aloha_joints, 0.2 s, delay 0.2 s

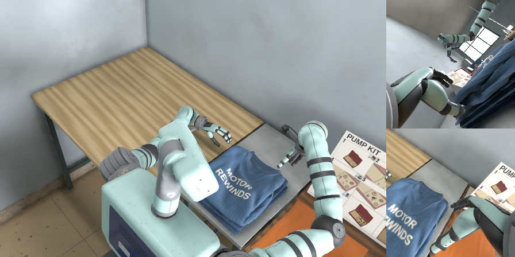R joints 85 36 -42 79 117 -124 106, 560 -58 242, -43 25 -87, 89 -2 -45, 81, tips 13 -11 103, 18 89 104, 3 90 106. L joints 44 29 12 53 142 -111 -49, 578 244 97, 16 -74 -65, -14 64 -76, 54, tips 13 -6 104, 18 -73 105, 3 -73 105. Torso joints 221. Base. Camera -264 -387 1174, 52 50 -69, 73 -69 5
[0.771, 0.513, 0.212, 0.933, 2.474, -1.944, -0.856, 0.67, 0.013, -0.006, 0.104, 0.018, -0.073, 0.105, 0.003, -0.073, 0.105, 1.483, 0.626, -0.729, 1.381, 2.038, -2.162, 1.848, 1.00, 0.013, -0.011, 0.103, 0.018, 0.089, 0.104, 0.003, 0.090, 0.106, 0.221, 0.000, 0.000, 0.000]

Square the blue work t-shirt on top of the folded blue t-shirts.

[0.746, 0.525, 0.205, 1.066, 2.384, -1.868, -0.778, 0.80, 0.013, -0.002, 0.104, 0.018, -0.078, 0.105, 0.003, -0.077, 0.105, 1.449, 0.590, -0.684, 1.380, 1.968, -2.164, 1.758, 1.00, 0.013, -0.010, 0.103, 0.018, 0.088, 0.105, 0.003, 0.090, 0.106, 0.221, 0.000, 0.000, 0.000]
